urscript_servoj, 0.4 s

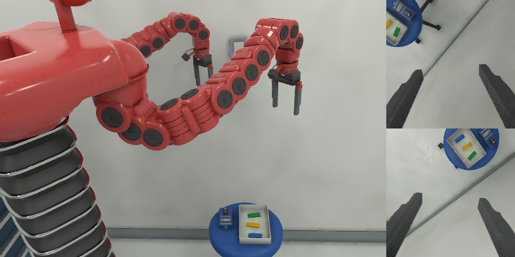R joints 52 37 -26 4 18 -39 7, 660 -267 1148, 0 0 -100, 0 100 0, 80. L joints 51 37 -32 4 19 -38 20, 655 169 1117, 0 0 -100, 0 100 0, 80. Torso joints 742. Camera -205 -924 1705, 50 71 -50, 78 -62 -10
servoj([0.9158, 0.6417, -0.4597, 0.0742, 0.3196, -0.6872, 0.1293]) # right
rq_move(0) # right
servoj([0.8815, 0.6401, -0.5543, 0.0660, 0.3402, -0.6579, 0.3405]) # left
rq_move(0) # left
set_torso([0.742])

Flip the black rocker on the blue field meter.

servoj([0.9068, 0.6439, -0.4527, 0.0760, 0.3244, -0.6921, 0.1292]) # right
servoj([0.8774, 0.6412, -0.5494, 0.0699, 0.3441, -0.6641, 0.3424]) # left
set_torso([0.698])
